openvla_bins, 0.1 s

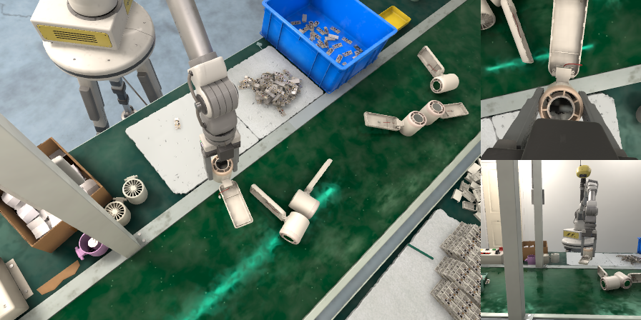R -45 27 781, -1 58 81, -92 32 -24, 53. Camera 1559, 9 -42 -90

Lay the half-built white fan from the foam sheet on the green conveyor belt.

131 146 122 128 128 128 150
